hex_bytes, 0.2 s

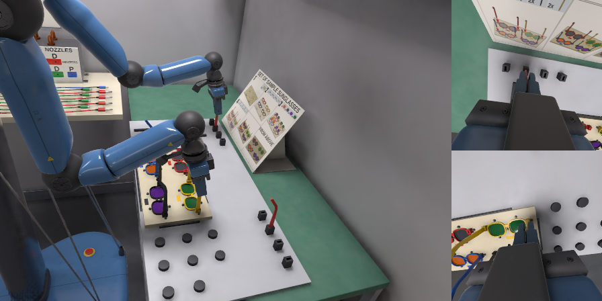R 4 593 686, 20 98 7, 30 1 -95, 7. L 43 594 1217, 20 98 6, 30 0 -95, 7. Base. Camera 1503, 7 54 84, 99 -13 0

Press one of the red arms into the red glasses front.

8007FF8007F57FC7FEAE679C86F746800800800FFF800800800
